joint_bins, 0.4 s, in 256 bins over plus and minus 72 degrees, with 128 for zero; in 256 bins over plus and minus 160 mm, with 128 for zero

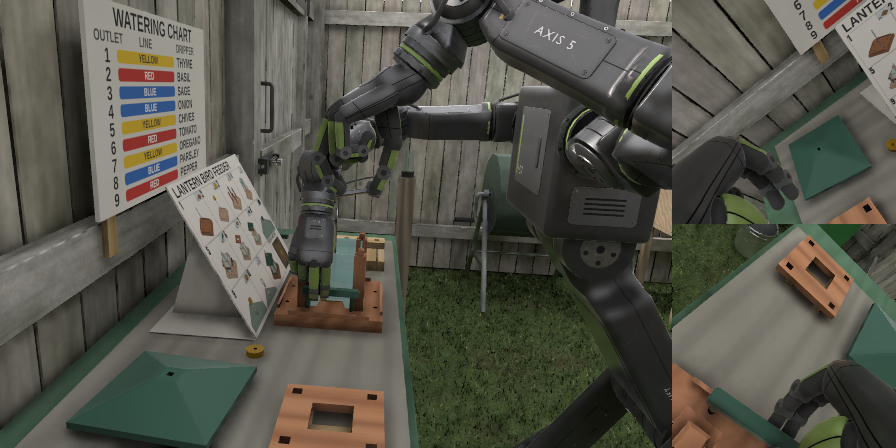R joints 88 5 -103 75 100 -55 -27, 466 87 907, 3 -24 -97, -3 97 -24, 10, tips 14 35 124, 23 61 125, 6 60 125, -10 43 56, -22 41 51. L joints 135 86 -105 121 87 -83 36, 399 370 1160, 0 -2 -100, -100 -1 0, 26, tips 15 -26 124, 24 -67 125, 6 -67 125, -10 -40 66, -21 -39 60. Torso joints 448. Base. Camera 382 971 1271, 7 -96 -26, -100 -8 4

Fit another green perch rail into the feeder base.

128 128 128 127 128 128 128 0 128 128 128 128 128 128 128 128 128 128 128 128 128 128 128 128 128 128 128 128 128 128 69 128 128 128 128 128 128 128 128 128 128 128 128 128 128 128 128 128 128 128
